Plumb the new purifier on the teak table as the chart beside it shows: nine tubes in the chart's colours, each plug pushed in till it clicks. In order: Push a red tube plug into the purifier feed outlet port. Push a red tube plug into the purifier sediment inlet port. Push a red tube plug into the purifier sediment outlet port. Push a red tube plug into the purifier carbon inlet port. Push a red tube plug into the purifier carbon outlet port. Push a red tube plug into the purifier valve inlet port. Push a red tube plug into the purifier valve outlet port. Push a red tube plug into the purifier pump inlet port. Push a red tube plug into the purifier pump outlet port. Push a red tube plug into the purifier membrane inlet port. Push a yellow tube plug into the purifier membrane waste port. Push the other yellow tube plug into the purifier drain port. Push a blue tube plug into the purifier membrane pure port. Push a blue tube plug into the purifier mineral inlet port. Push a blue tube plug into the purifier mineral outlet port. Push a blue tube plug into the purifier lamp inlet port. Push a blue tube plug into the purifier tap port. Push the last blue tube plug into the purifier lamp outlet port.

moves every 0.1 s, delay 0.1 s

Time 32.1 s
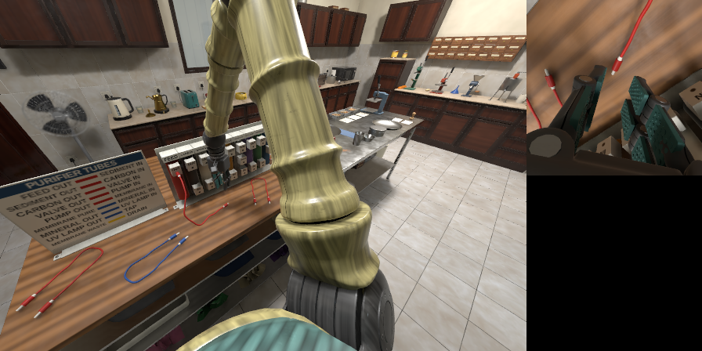C536 R451637411500600500406500533030e492482355 E446536

R499527499500502500500e489515514
R499515499
hold
R500499499
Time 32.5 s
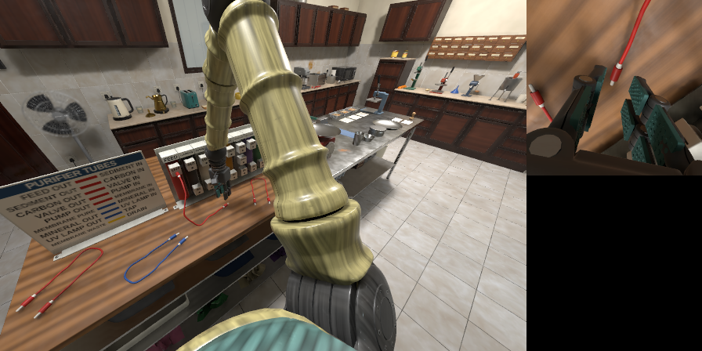C536 R451647410500600500407500536030e489487359 E446536

hold
R500501500500500500505
R499507497500497500500
R497514493500494500500
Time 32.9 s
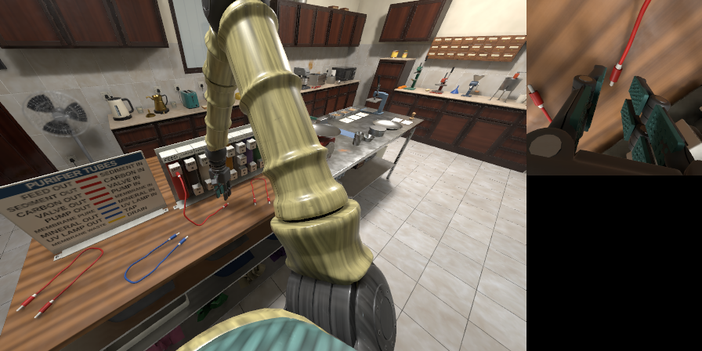C536 R451648410500600500407500535035e488487359 E446536

R496522491500492500500
R496527489500490500500
R497527491500491501500
R498525493500494501500
